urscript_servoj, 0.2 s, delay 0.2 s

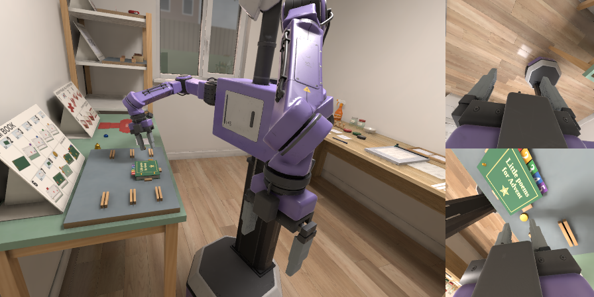R joints 89 98 78 121 -48 -100 4, 336 -377 863, -17 26 -95, 71 -63 -30, 40. L joints 156 -5 -32 112 37 -61 -25, 426 418 996, 0 0 -100, 0 -100 0, 94. Torso joints 716. Base. Camera 704 587 1294, -60 -70 -38, -78 62 10
servoj([1.5613, 1.7041, 1.3640, 2.1114, -0.8313, -1.7393, 0.0735]) # right
rq_move(147) # right
servoj([2.7298, -0.0804, -0.5651, 1.9469, 0.6442, -1.0653, -0.4423]) # left
rq_move(0) # left
set_torso([0.716])
set_base([0.000, 0.000, 0.0000])

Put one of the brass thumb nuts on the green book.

servoj([1.5204, 1.7558, 1.2895, 2.3373, -1.3131, -1.5846, 0.0868]) # right
set_base([0.000, 0.000, 0.0001])
